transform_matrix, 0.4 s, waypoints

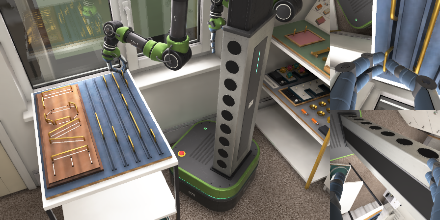R 66 -145 910, -65 27 -71, -76 -20 62, 126, tips 0 -75 146, 12 74 147, -12 74 147. L 434 258 840, -16 -27 -95, 48 82 -31, 1, tips 0 9 145, 12 -9 147, -12 -9 147. Base. Camera -614 1145 1754, 49 -56 -67, -78 -62 -5
right matrix: -0.028 -0.762 -0.647 0.066 -0.942 -0.197 0.272 -0.145 -0.335 0.616 -0.713 0.910; gripper: 0.126; thumb: 0.000 -0.075 0.146; index: 0.012 0.074 0.147; middle: -0.012 0.074 0.147
left matrix: -0.863 0.481 -0.155 0.434 0.505 0.820 -0.268 0.258 -0.002 -0.310 -0.951 0.840; gripper: 0.001; thumb: 0.000 0.009 0.145; index: 0.012 -0.009 0.147; middle: -0.012 -0.009 0.147
base: 0.000 0.000 0.000

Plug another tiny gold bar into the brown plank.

right matrix: -0.028 -0.762 -0.647 0.066 -0.942 -0.196 0.272 -0.145 -0.334 0.617 -0.712 0.910
left matrix: -0.904 0.408 -0.130 0.437 0.428 0.859 -0.280 0.274 -0.002 -0.308 -0.951 0.885; gripper: 0.000; thumb: 0.000 -0.001 0.141; index: 0.012 0.000 0.143; middle: -0.012 0.000 0.143
